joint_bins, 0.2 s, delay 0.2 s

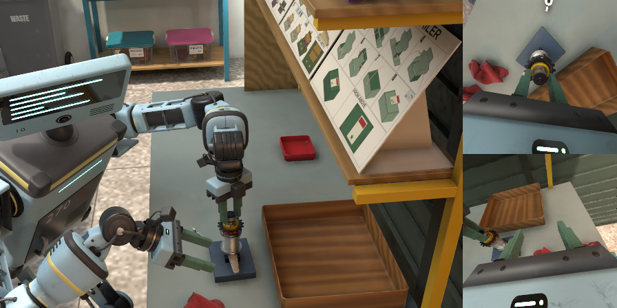R joints 105 41 -53 107 61 -64 -154, 634 -120 229, 71 51 -49, 58 -81 -1, 69. L joints 134 19 -88 74 -79 100 -147, 576 94 167, 1 0 -100, 39 92 0, 33. Torso joints 379. Base. Camera 1126 -899 1062, -41 74 -53, 88 47 -1

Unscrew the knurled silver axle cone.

128 128 128 128 128 128 128 160 128 128 128 129 127 128 127 47 128 128 128 128
